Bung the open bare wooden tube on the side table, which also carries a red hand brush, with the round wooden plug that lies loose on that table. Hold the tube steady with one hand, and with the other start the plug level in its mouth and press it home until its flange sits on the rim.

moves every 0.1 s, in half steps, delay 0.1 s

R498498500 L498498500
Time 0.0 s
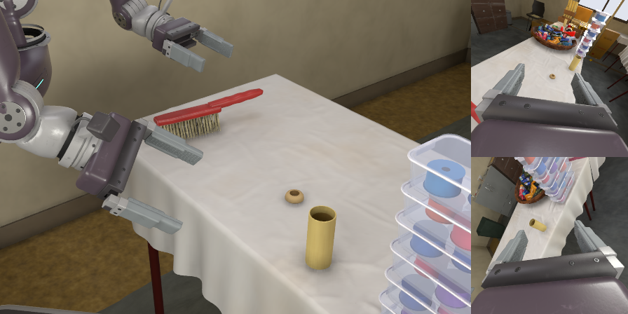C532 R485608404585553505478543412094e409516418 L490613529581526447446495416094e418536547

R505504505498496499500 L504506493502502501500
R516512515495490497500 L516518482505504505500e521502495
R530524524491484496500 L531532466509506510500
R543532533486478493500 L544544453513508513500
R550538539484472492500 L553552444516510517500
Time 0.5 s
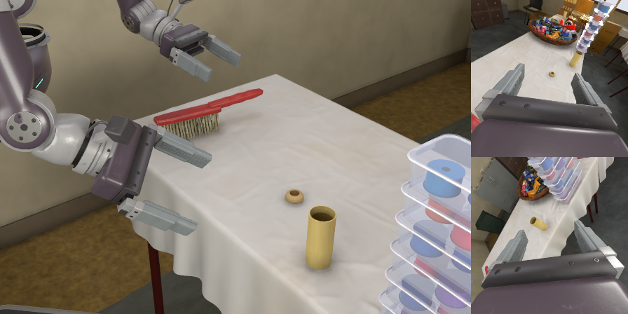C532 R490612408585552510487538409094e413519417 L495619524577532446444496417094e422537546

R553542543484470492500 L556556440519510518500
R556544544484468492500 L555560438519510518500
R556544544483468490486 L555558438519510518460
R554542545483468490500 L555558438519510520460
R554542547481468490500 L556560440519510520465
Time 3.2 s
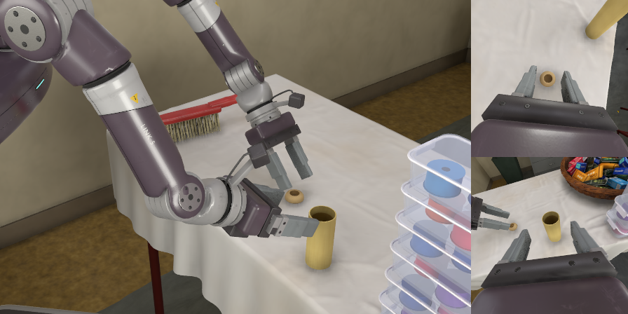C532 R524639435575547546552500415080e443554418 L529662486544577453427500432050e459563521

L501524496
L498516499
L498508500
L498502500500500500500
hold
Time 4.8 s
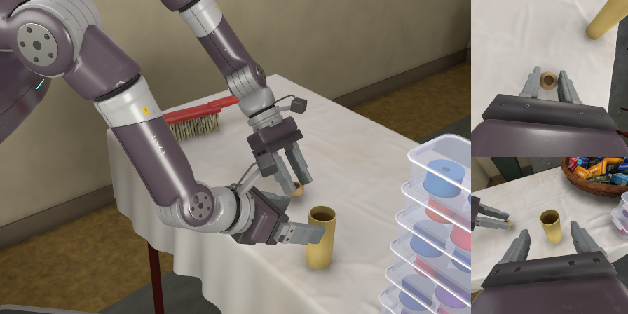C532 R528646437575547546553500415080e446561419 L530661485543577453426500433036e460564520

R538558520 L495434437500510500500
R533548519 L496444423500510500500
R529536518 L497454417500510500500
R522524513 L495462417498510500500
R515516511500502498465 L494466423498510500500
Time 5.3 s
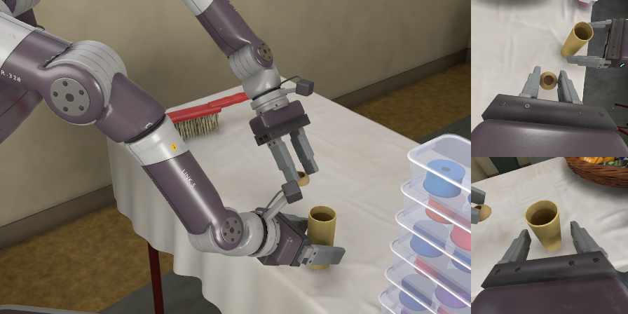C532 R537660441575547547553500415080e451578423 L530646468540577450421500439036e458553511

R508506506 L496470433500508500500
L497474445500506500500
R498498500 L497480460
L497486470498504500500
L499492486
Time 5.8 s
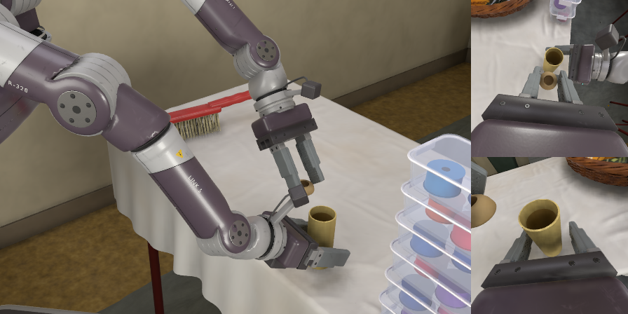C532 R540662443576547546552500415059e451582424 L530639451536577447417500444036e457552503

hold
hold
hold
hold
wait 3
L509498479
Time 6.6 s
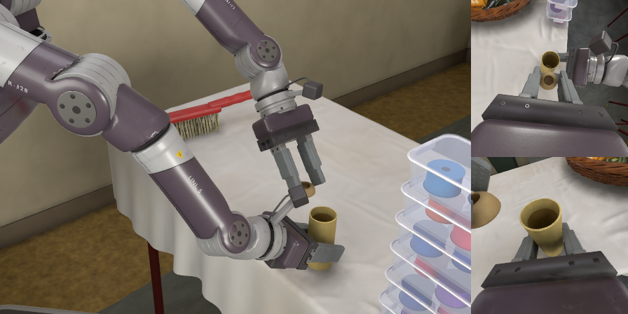C532 R540662443576547546552500415048e451582424 L530639449535577446417500445036e457552502

L523498460
L528502452
L525504459
L516504474
L509506486
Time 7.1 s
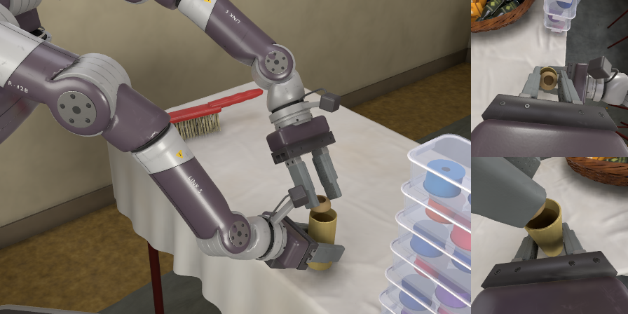C532 R540662443576547546552500415048e451582424 L536640440535577446417499445036e459561498

L503508495
L500512500
R499498502 L499512502
L497508503
L497504503
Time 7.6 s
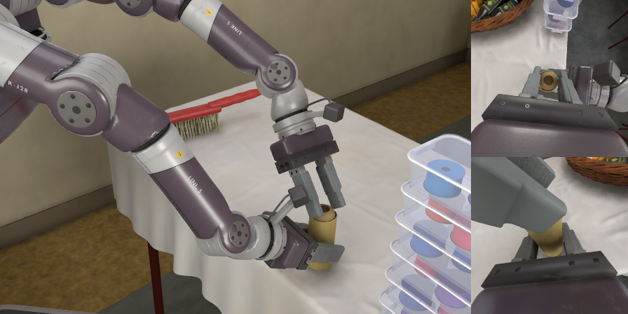C532 R540662443576547546552500415048e451582424 L537643438535577446417500445036e460566497

L499500502500500500507
hold
hold
hold
L496496501
L496486501
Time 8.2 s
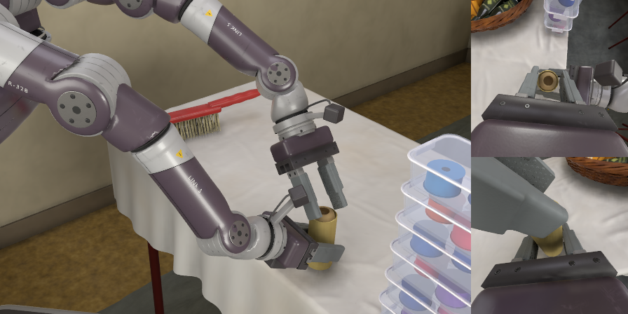C532 R540662443576547546552500415048e451582424 L537643439535577446417500445043e460567497

L496476501
L497480503
hold
L499498502
hold
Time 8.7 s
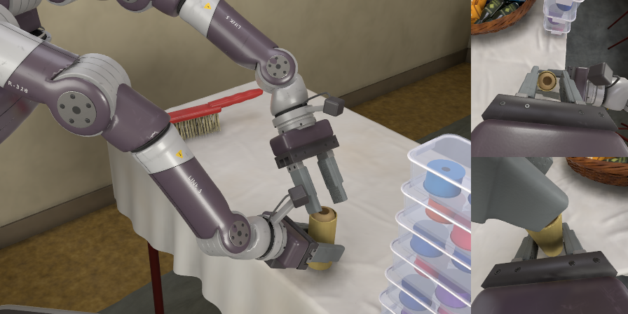C532 R540662443576547546552500415048e451582424 L537640439535577446417500445043e460564497

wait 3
L497496503
hold
L497498503
hold
hold
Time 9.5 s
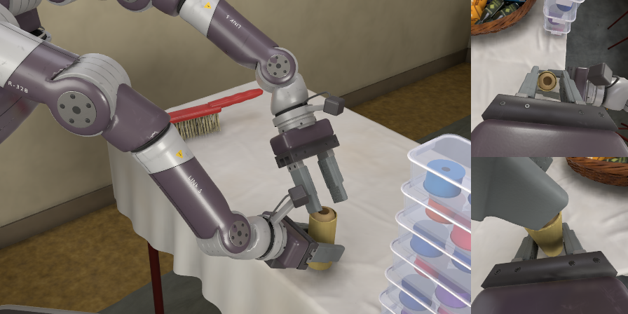C532 R540662443576547546552500415048e451582424 L537640439535577446417500445043e460564497

hold
L497496503500500500470
hold
hold
L498498500
L498502500
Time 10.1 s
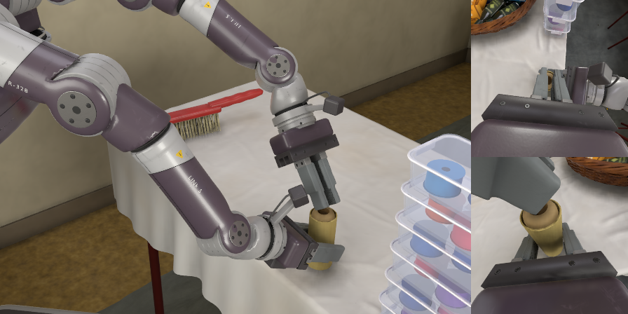C532 R540662443576547546552500415048e451582424 L536640439535577446417500445013e460564497

L499512502
L499516502
L497516503
L497516503
L497520503
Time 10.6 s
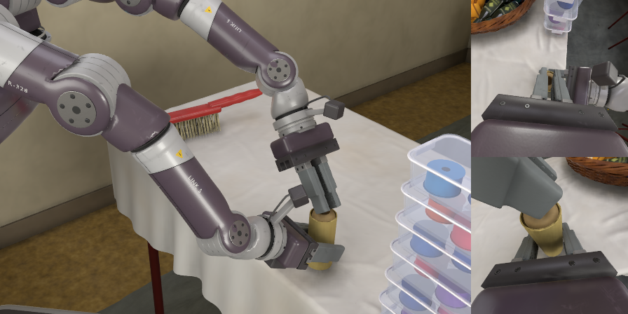C532 R540662443576547546552500415048e451582424 L537642439536576446417500445013e460566497

L497522503
L497526503
L497528503
L497528503502500501500
hold
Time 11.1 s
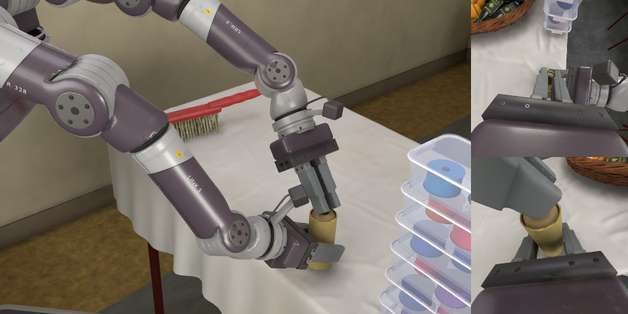C532 R540662443576547546552500415048e451583424 L537642439536576446417500445013e460567497

hold
L495504503
R498498500500500500522 L492480510
R498498500 L480454527
L466432549
L453432562
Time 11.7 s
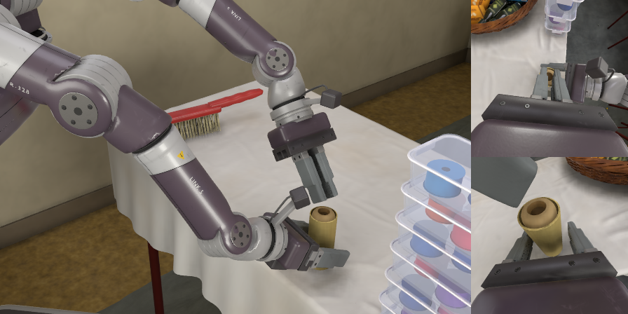C532 R540663443575547546552500415070e451582424 L535636442535577446417500445013e459560498

R494494499 L450442567
R484488493 L458456559
R469478483 L469468544500500500540
R452466472499500502500 L483482523500500500540
R438458465497498505500 L492494508500502502540
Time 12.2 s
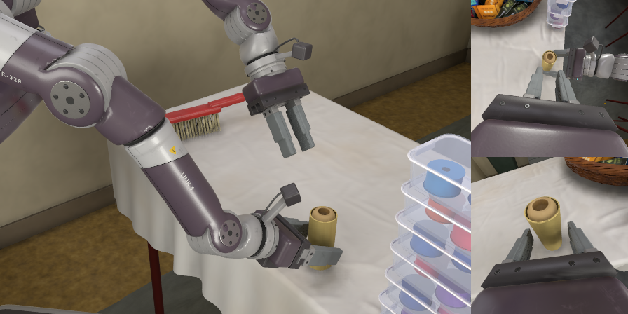C532 R535659440576547546552500414070e450578423 L525624456536576446417500444043e452539507

R433452460496498507500 L496498501500502502540
R434452462496498507524 L498498500500500500529
R444458470
R458468477497498505500 L497498503
R477482489
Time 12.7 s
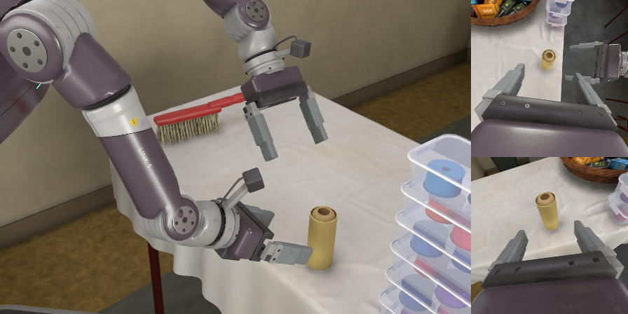C532 R520648431573552544552500415094e444560416 L525624456535576446417500445094e452538507

R491492498
hold
hold
hold
hold
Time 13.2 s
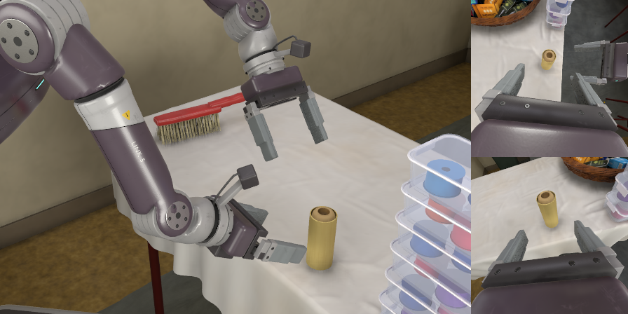C532 R518647430572553544552500415094e442556415 L525624456535576446417500445094e452538508

hold
hold
hold
hold
hold
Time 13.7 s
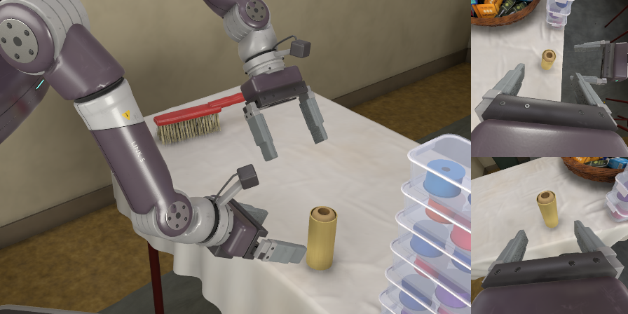C532 R518647430572553544552500415094e442556415 L525624456535576446417500445094e452538508

done
